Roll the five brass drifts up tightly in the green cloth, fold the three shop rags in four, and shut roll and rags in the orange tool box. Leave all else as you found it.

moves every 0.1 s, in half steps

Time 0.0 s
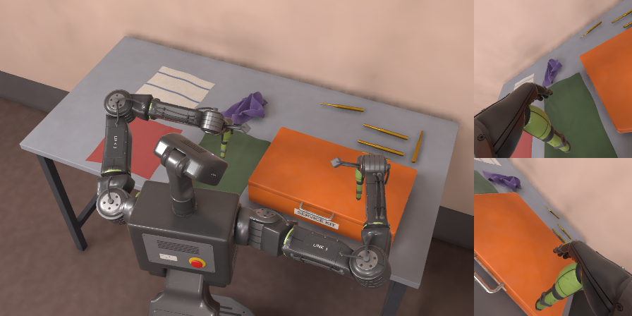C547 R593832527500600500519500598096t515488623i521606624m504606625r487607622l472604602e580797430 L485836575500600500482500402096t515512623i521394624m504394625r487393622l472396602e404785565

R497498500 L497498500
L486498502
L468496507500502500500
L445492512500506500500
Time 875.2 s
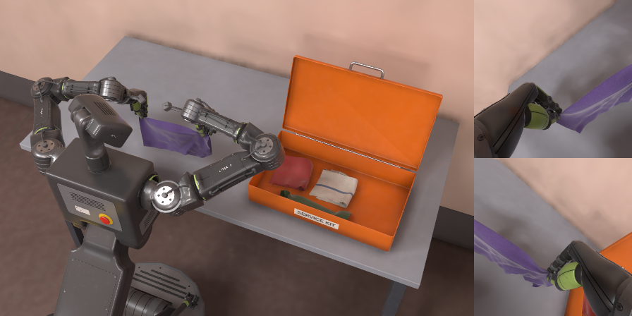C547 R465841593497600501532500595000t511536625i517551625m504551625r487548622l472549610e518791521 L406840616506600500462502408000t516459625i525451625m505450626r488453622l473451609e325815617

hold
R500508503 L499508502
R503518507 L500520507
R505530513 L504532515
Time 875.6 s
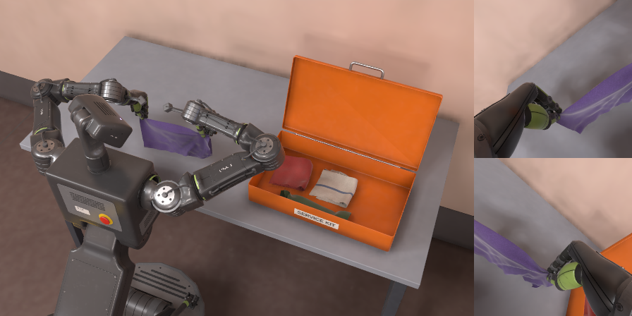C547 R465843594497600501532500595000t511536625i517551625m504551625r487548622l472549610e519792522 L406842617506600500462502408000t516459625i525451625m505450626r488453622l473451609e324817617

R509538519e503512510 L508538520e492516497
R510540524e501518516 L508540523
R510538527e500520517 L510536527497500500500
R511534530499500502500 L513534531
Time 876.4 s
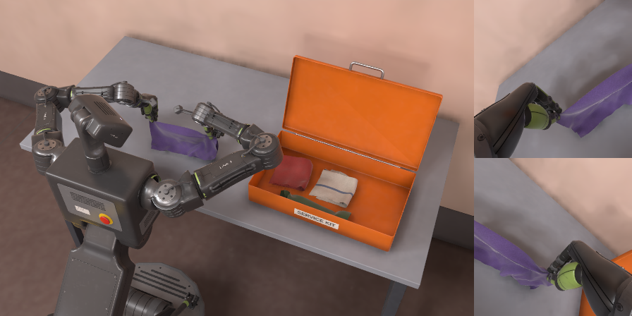C547 R471860608496600498532503595000t511536625i517551625m504551625r487548622l472549610e518799530 L412860631504600496462498408000t516459625i525451625m505450626r488453622l473451609e325825617

R514532532497500500500 L513532534497500500500
R513532531496500502500 L511534532497500500500
R511534532 L513534531497500500500
R511534532497500500500e490512525 L513534531497500500500
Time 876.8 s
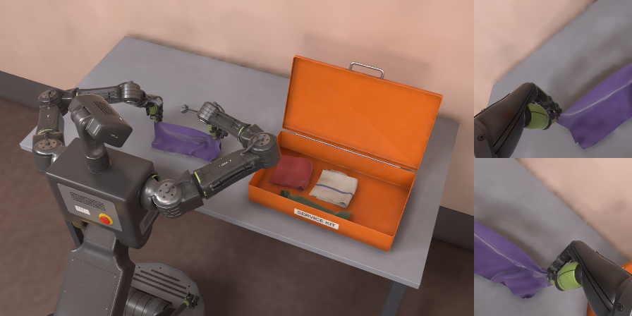C547 R474868615495600495532506595000t511536625i517551625m504551625r487548622l472549610e517803535 L415867638503600493462495408000t516459625i525451625m505450626r488453622l473451609e327829617

R511532532497500500500e489512526 L513532534499500502500
R511532532496500502500e489516526 L511532532496500502500
R513532534496500502500e486516527 L514532532
R513532534496500502500 L513534534496500502500
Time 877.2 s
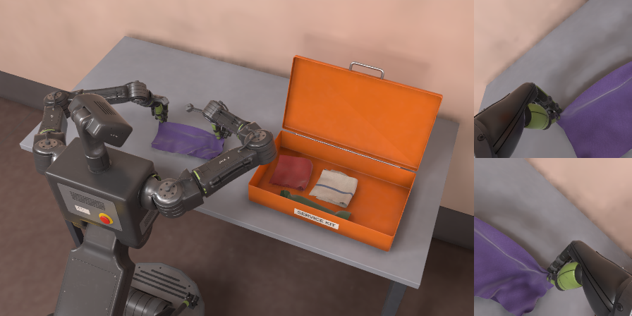C547 R477875623493599492531510594000t511536625i517551625m504551625r487548622l472549610e514806540 L418875646502600491462492408000t516459625i525451625m505450626r488453622l473451609e330831617

R511532532496500502500 L511534532496500502500
R514528536496502502500 L513528534496500502500
R514526536496502502500 L515528535496500502500e528504502
R511520532 L513520534e523500502
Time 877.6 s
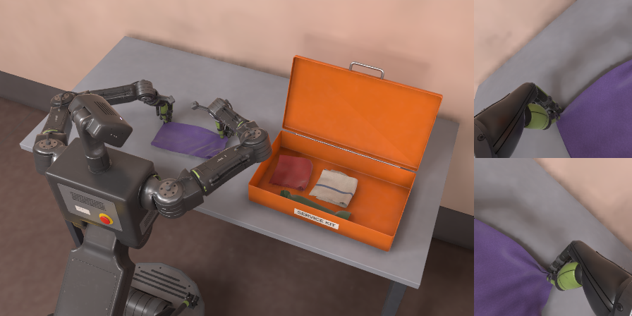C547 R480882631491599488532514594000t511536625i517551625m504551625r487548622l472549610e510810546 L421882654500599487462488408000t516459625i525450626m505450626r488453622l473451609e336834618

R511516530 L511514530
R509510521 L508510520501498498500
R505506513 L507506515
R503500507
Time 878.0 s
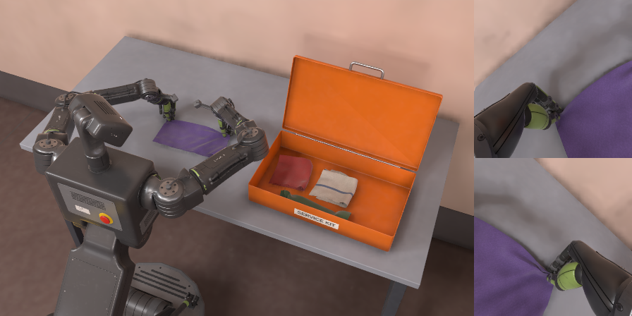C547 R481884635492599488532514594000t511536625i517551625m504551625r487548622l472549610e508813550 L423884658501599487462488408000t516459625i525450626m505450626r488453622l473451609e339834618

hold
hold
hold
Rt506523491i503487495m500495497r500501499l500501500 Lt502479491i495511495m499506497r500498500l499498500
Rt505510496i503498499m500504499r500508500l499507500 L500498500t500493496i496501499m499496499r499492500l499494500
